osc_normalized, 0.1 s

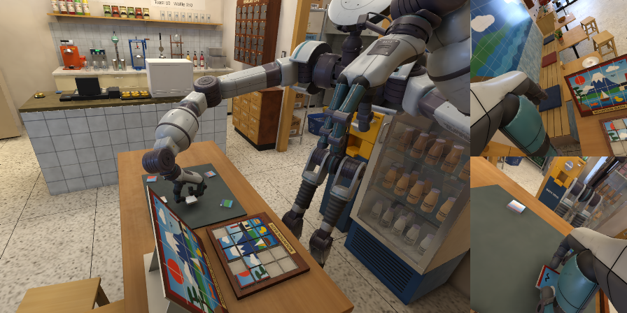R 673 -228 32, 0 0 -100, -98 18 0, 23, tips 25 28 134, 25 86 136, 9 56 81. L 648 303 505, 0 0 -100, -100 0 0, 119, tips 22 14 152, 30 -130 154, 6 -130 154. Base. Camera 1091 474 666, -60 -65 -47, -75 66 5

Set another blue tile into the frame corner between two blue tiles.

[-0.038, 0.094, 0.017, 0.001, 0.000, 0.187, 0.87, 0.000, 0.000, 0.000, 0.000, 0.000, 0.000, 0.000, 0.000, 0.000, 0.000, 0.000, 0.000, 0.000, 0.000, 0.000, -1.00, 0.000, 0.000, 0.000, 0.000, 0.000, 0.000, 0.000, 0.000, 0.000, 0.000, 0.000, 0.000]
